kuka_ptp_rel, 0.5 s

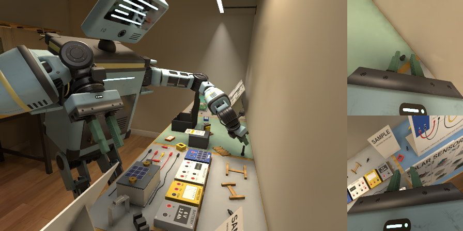R joints 90 63 -49 135 -113 100 63, 450 -292 312, 56 -4 -83, -5 -100 1, 27. L joints 103 57 -107 92 -137 75 109, 562 482 84, 35 54 -77, 85 -53 1, 28. Torso joints 462. Base. Camera 780 -551 505, -53 80 -29, 83 56 5

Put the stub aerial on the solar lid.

R: PTP_REL {A1 0.18, A2 -0.01, A3 0.12, A4 0.06, A5 0.14, A6 0.13, A7 0.03}
L: PTP_REL {A1 -2.14, A2 -2.19, A3 -2.61, A4 -4.49, A5 -1.07, A6 -4.51, A7 2.01}
